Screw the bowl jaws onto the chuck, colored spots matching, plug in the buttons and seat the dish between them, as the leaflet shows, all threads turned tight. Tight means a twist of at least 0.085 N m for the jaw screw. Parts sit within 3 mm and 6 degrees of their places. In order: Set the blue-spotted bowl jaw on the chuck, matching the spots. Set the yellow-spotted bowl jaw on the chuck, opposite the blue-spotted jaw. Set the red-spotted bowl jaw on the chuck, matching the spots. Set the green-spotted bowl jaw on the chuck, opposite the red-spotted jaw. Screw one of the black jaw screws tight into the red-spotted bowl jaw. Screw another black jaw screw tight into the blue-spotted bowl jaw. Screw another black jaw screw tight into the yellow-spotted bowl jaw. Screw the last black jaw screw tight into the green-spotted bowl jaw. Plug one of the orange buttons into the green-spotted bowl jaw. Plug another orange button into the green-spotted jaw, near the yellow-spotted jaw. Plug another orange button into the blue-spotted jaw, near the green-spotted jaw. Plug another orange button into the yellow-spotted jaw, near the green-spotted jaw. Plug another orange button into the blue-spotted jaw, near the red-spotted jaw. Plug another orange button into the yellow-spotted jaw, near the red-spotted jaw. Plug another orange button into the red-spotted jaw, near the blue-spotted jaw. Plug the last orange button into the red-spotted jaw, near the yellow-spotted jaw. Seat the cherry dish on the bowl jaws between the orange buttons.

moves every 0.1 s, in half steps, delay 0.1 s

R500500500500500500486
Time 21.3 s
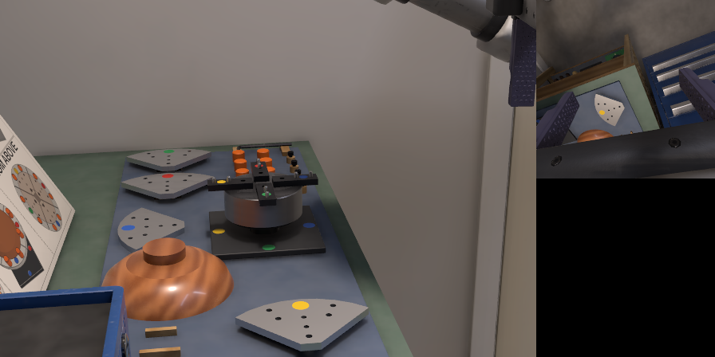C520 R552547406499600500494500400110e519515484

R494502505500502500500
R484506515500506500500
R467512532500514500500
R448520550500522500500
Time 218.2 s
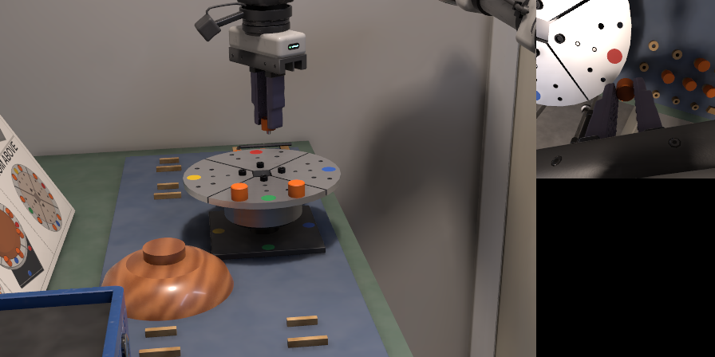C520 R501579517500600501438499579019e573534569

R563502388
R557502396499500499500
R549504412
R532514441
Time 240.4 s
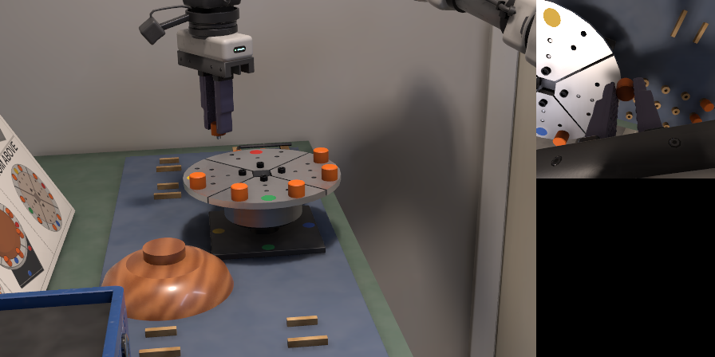C520 R481579512500600500438500578019e556531560

R477512445
R490518474
R496514493
R500506497
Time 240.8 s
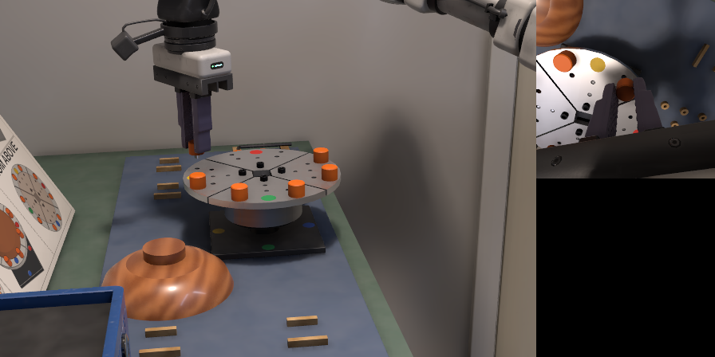C520 R476581500500600500438500578019e547531554

hold
hold
hold
R499504501
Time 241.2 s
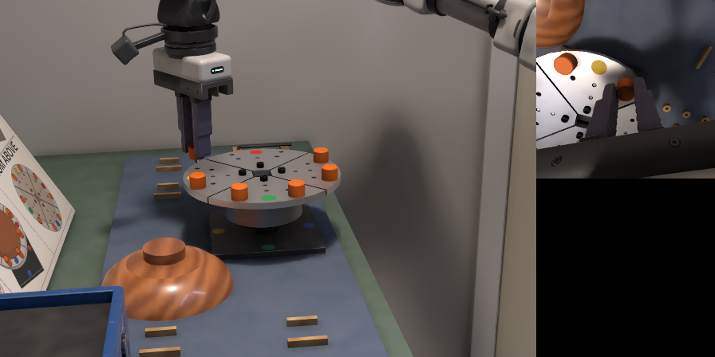C520 R476582499500600500438500578019e547532554

R500508500
R500512500
R500512500
R500512500
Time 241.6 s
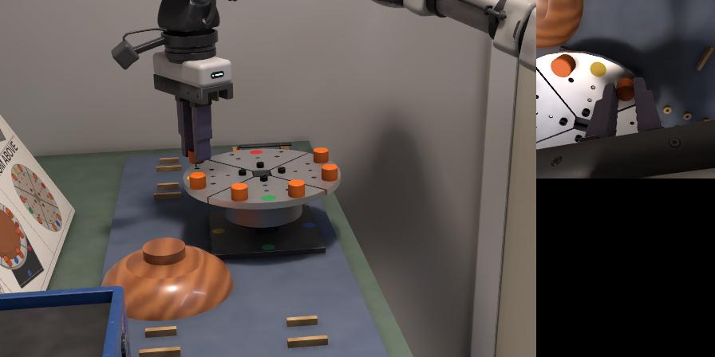C520 R476583499500600500438500578019e547532554

R500510500
R500510500
hold
hold
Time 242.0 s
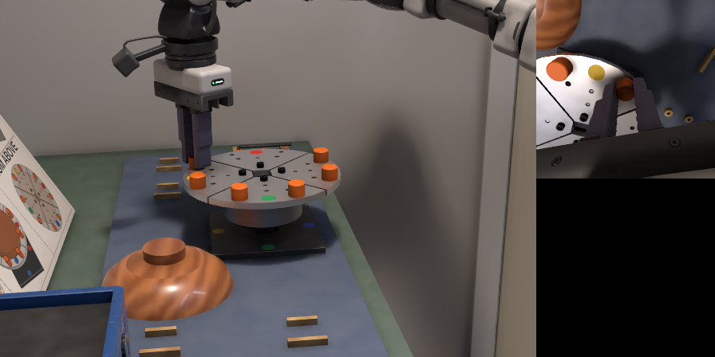C520 R476586499500600500438500578019e546534554

R500502500500500500510
R500502500500500500507
hold
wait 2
R500490500
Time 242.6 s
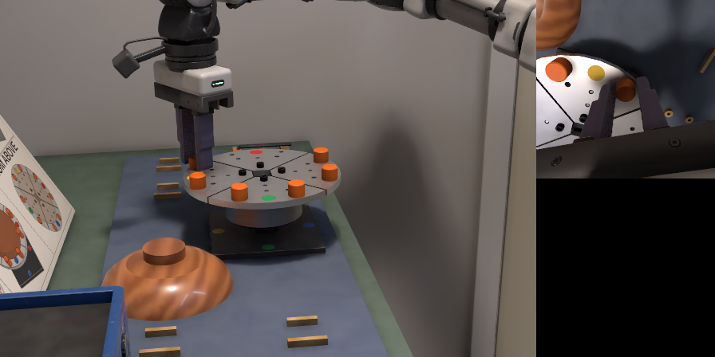C520 R476586499500600500438500578026e546534554

R500476500500500500507
R503462521
R508456550
R514468587
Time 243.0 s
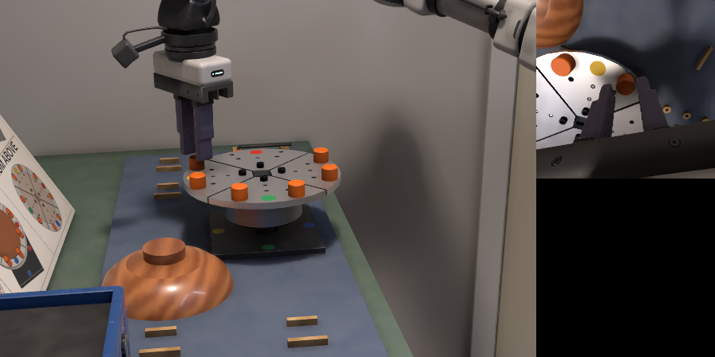C520 R476582500500600500438500578028e547532555

R519486613e559508541
R522498628e563516543
R522500631
R522502631
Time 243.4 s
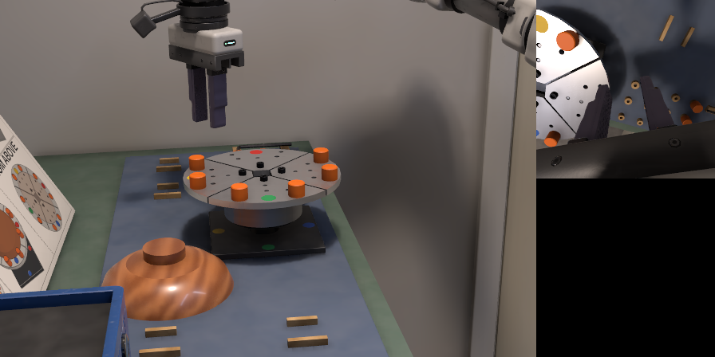C520 R480577521500600500438500578033e559532562

R521504630
R520520625
R520544617
R516570591
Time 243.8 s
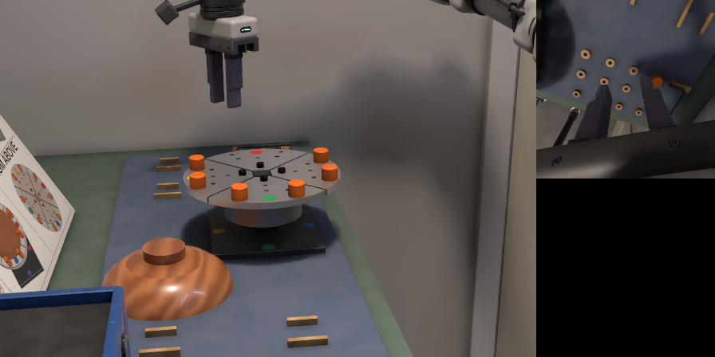C520 R484579548500600499438501578033e570535568

R510584558
R504576529
R502554511
R501528501
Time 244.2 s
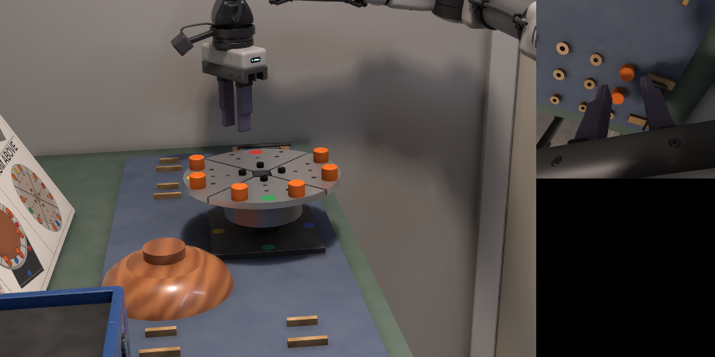C520 R487594561500600499438501578033e576543571

hold
R499502499
hold
R500500500
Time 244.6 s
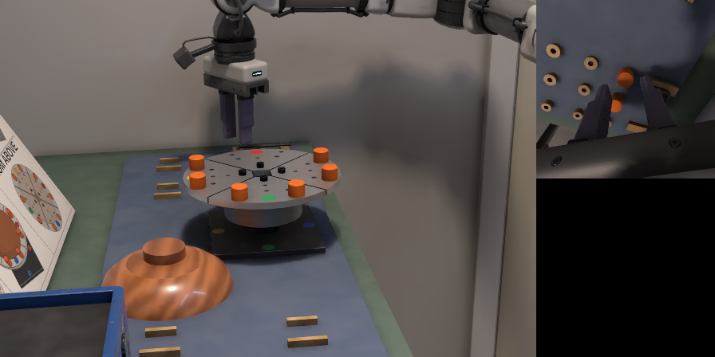C520 R487598562500600500438500578033e576545571

R500506500
R500514500
R500524500
R500528500
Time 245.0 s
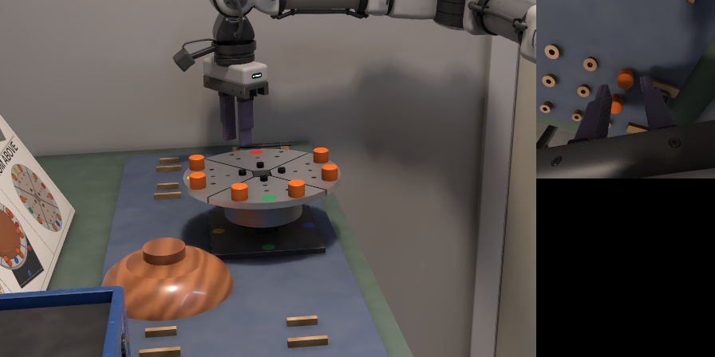C520 R487599562500600500438500578033e576545571

R500528500501500501500
R500522500
R500514500
R500506500
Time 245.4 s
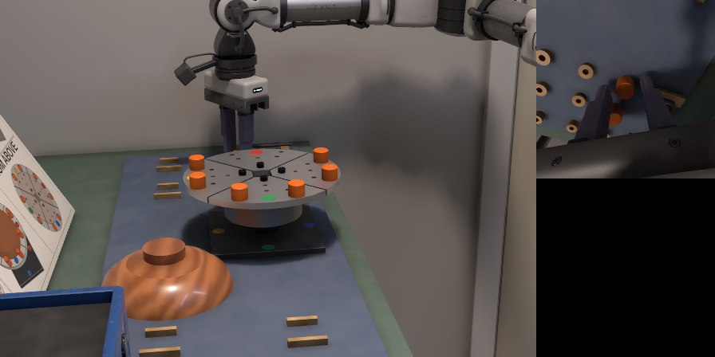C520 R487604562500600500438500578033e576548572

hold
R500500500500500500477
hold
hold
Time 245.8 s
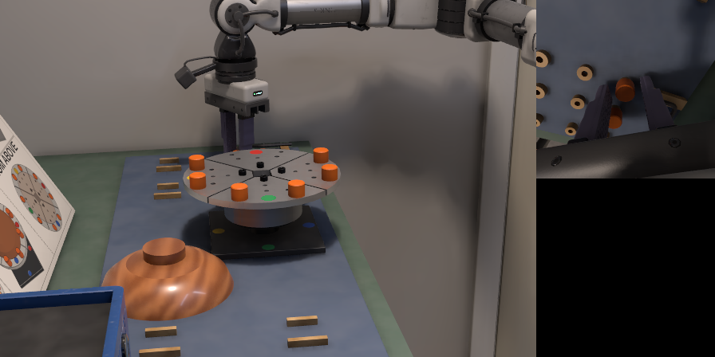C520 R487605562500600500438500578032e576548572

hold
hold
hold
R500486500
R500466497
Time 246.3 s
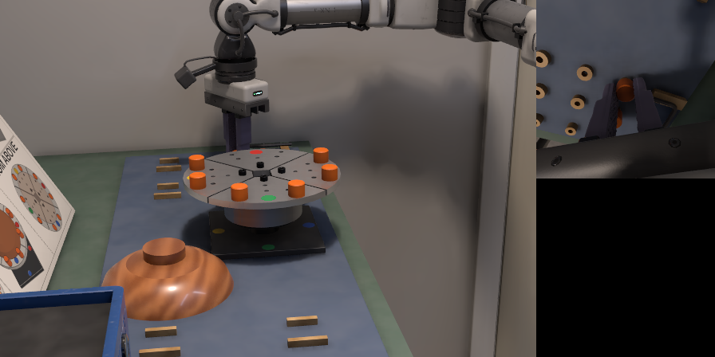C520 R487605561500600500438500578019e576548572

R502436493
R507414480
R516402455
R526408428
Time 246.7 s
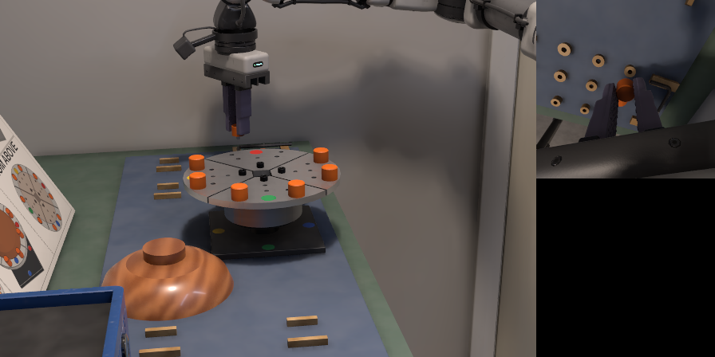C520 R488591559499600500438499578019e576542571

R534436401
R539464386e503482497
R544486376
R544496376497500497500
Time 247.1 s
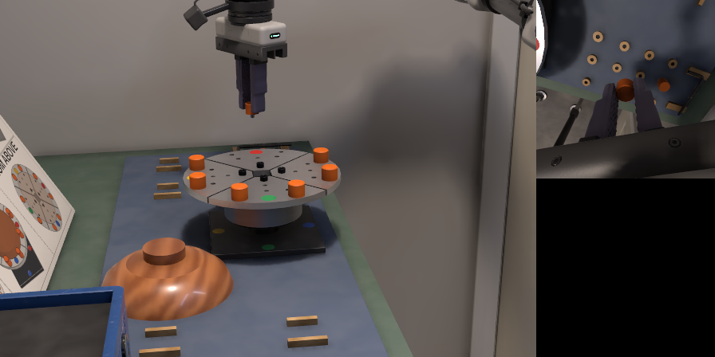C520 R495579539499600501438498578019e578534570

R542502383
R534504398
R523514430
R513520464
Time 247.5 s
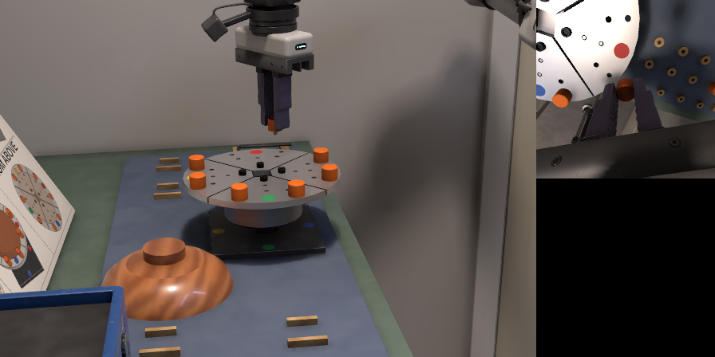C520 R502579516500600501438499578019e575532569

R505518487
hold
hold
hold
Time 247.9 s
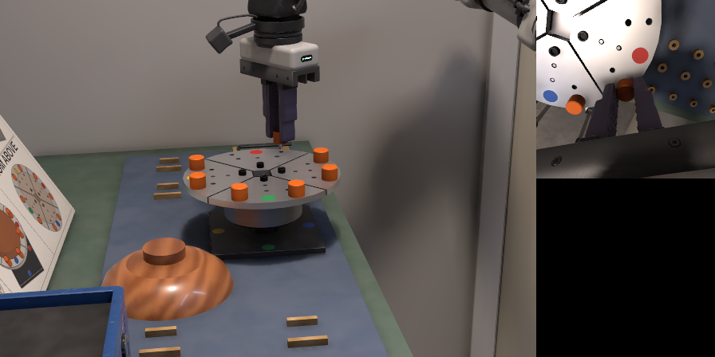C520 R503582514500600500438500578019e574533569

R500502500
R500506500
R500510500
R500512500
R500512500
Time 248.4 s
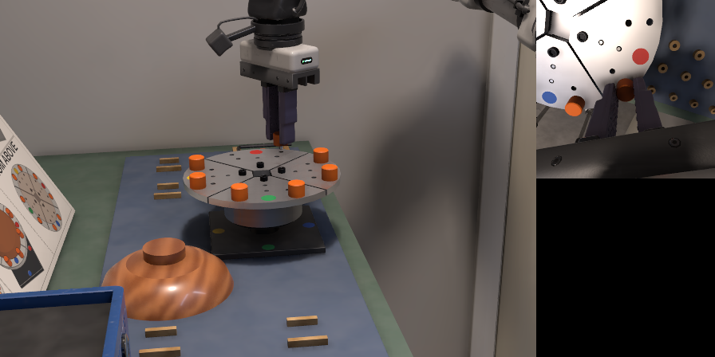C520 R503583514500600500438500578019e574533569

R500512500
R500512500
hold
hold
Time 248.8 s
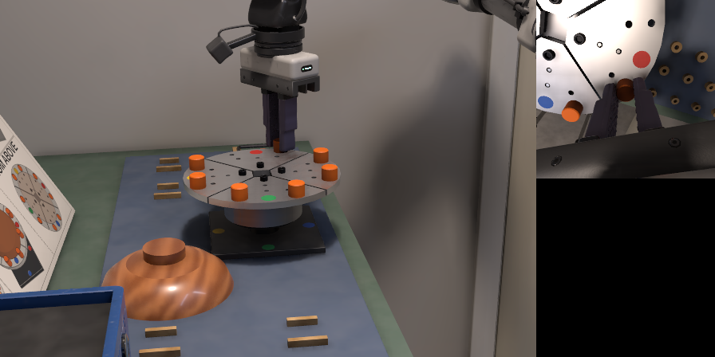C520 R503585514500600500438500578019e574534569

R500502500500500500510
R500502500500500500507
hold
hold
R500500500
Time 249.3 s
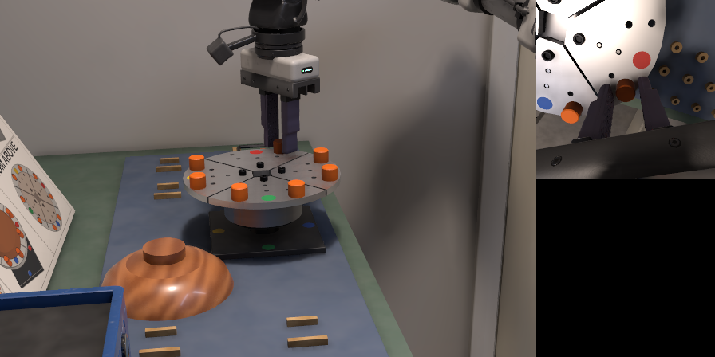C520 R503586514500600500438500578029e574534569

R500488500
R498474504500500500507
R496462528
R492458556
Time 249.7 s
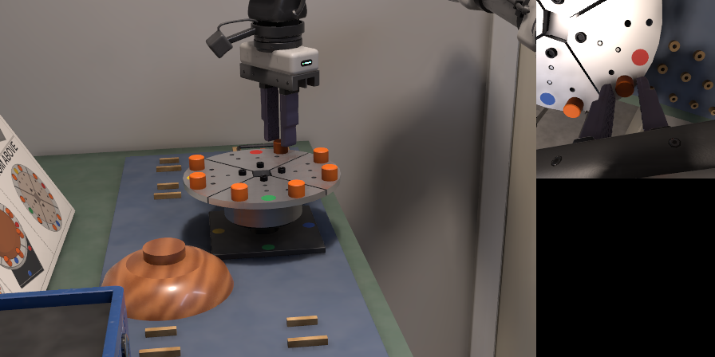C520 R503583514500600500438500578026e574533569

R487470590
R483488615
R481500631
R481506631
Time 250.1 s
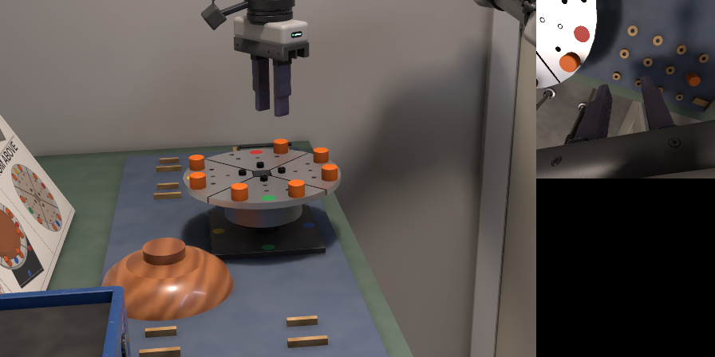C520 R501578534500600500438500578033e580533571

R483526624
R485550611
R489574583
R492586551
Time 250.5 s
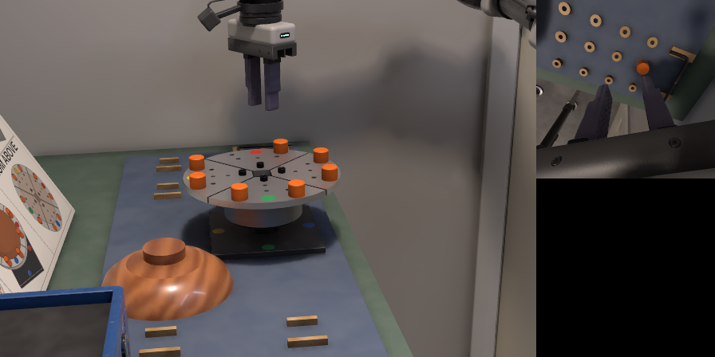C520 R497584558500600499438501578033e585537572

R497574524
R500550508
R499524501
hold
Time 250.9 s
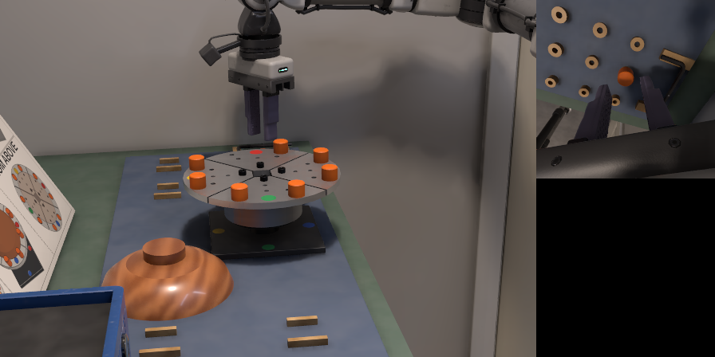C520 R497597562500600500438501578033e585545574

hold
hold
R500508500
R501518501
R501526501
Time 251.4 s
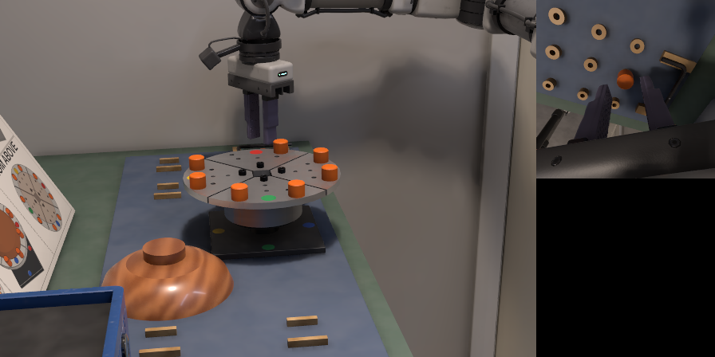C520 R497599562500600500438500578033e585545574

R500528500
R500526500
R501520499
R500512500
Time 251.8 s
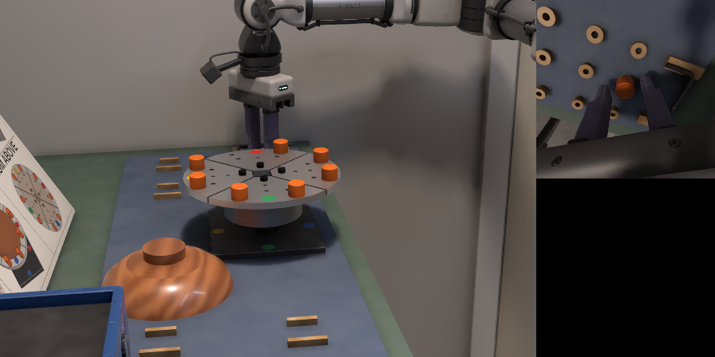C520 R497604562500600500438500578033e586548574

R500504500
hold
R500500500501500501477
R500500500
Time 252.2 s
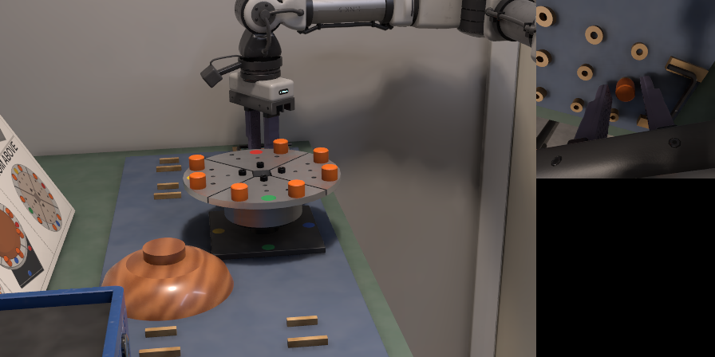C520 R497605562500600500438500578033e586549574

hold
hold
hold
hold
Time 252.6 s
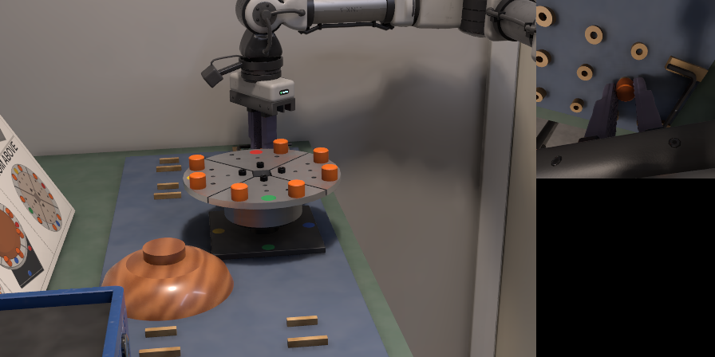C520 R497605562499600500438499578019e586549574

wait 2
R500486500
R499466499
R499436493e492474497
R495412480e490466495
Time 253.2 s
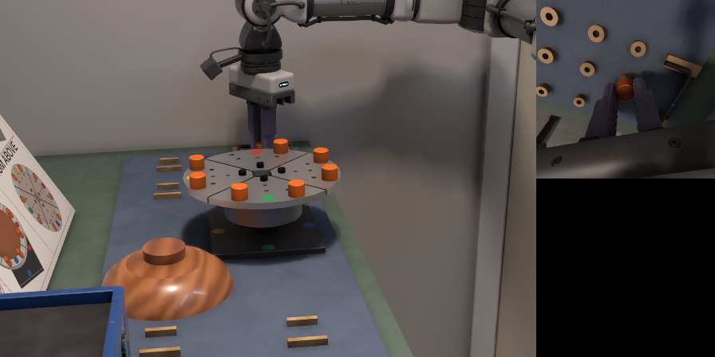C520 R497600562499600500438499578019e586547574

R491402451e478454490
R485408421
R479436394499500499500
R476464379
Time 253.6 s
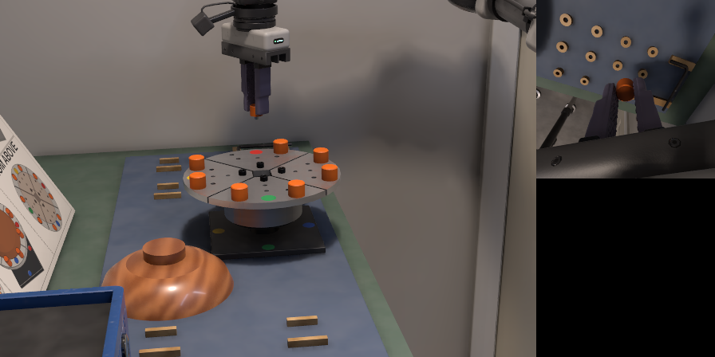C520 R494582551499600501438499578019e582538572

R473486370
R475496371
R479502379
R481504396
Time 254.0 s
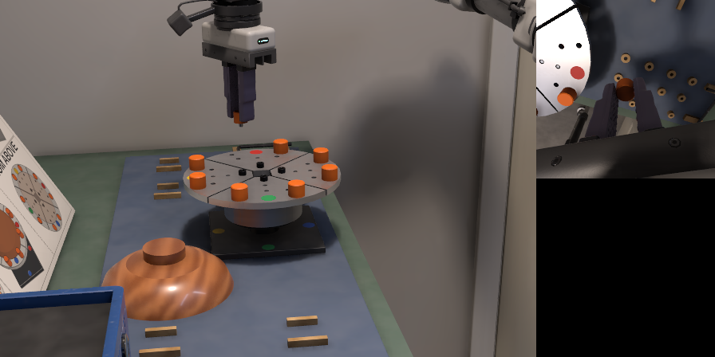C520 R489579525500600501438500579019e569534567

R486512429
R493520463
R498516489
hold
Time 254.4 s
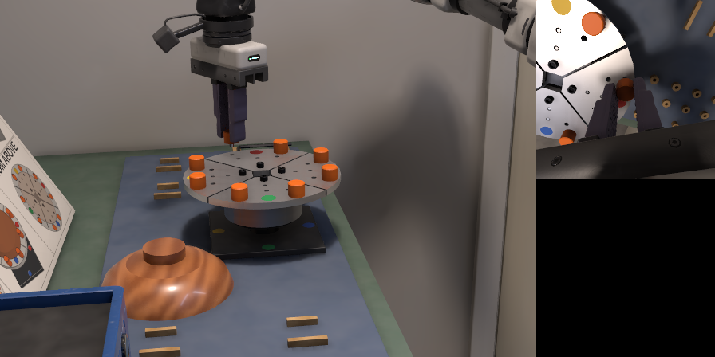C520 R487582512500600500438500579019e560533563

hold
R500500500
R500504500
R500508500
R500510500
R500512500
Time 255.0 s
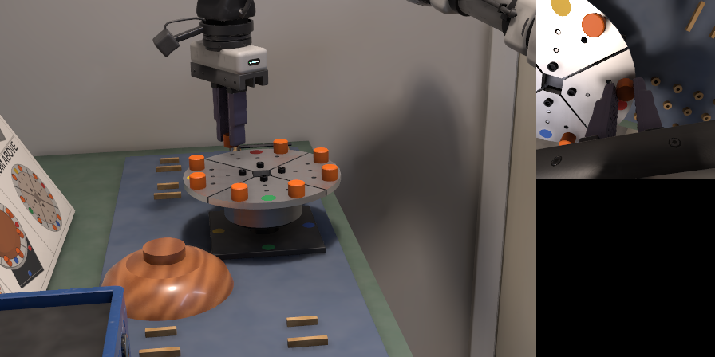C520 R487583512500600500438500578019e560534563

R500512500
R500514500
R500512500
hold
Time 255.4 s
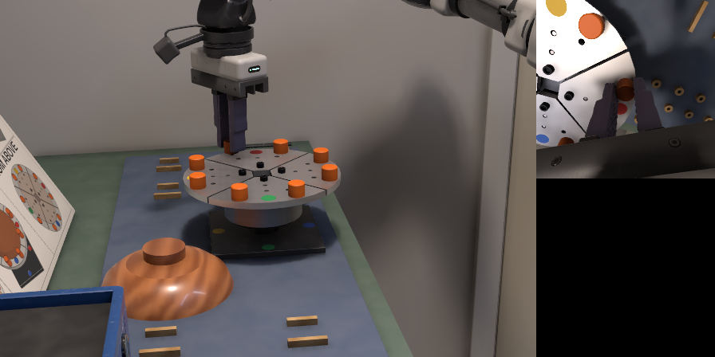C520 R487585512500600500438500578019e560535563

hold
R500502500500500500510
R500502500500500500507
hold
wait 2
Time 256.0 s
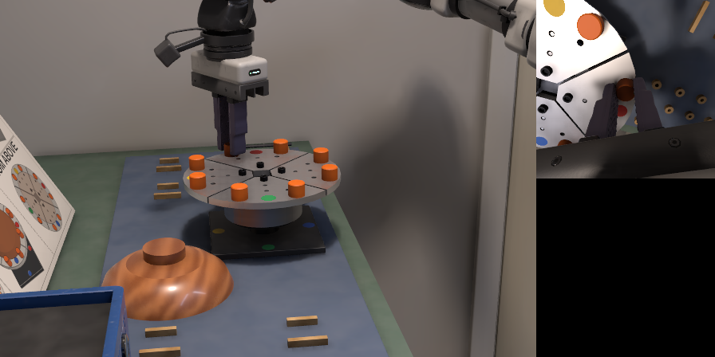C520 R487586512499600500438499579024e560535563

hold
R500494500
R500484500
R498470491
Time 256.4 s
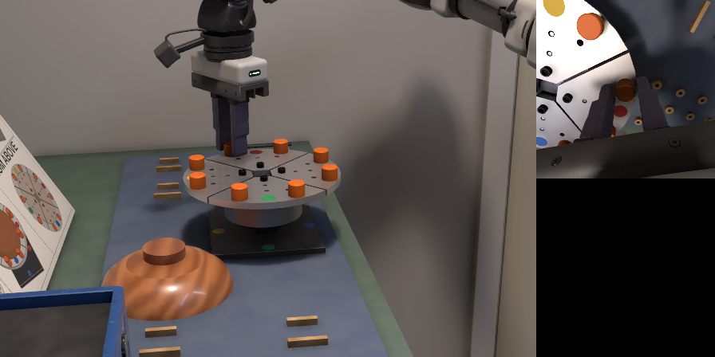C520 R487586512500600500438500579026e560535563

R490458474
R483460448500500500537
R473476417
R467492395
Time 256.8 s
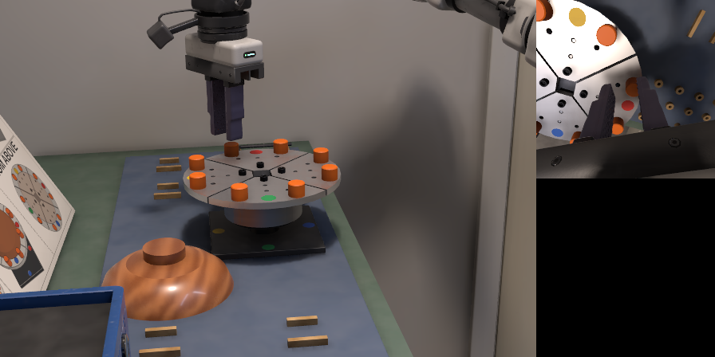C520 R485578507500600500438500579026e556531560

R464500387
R464500387
R465500388
R464506389
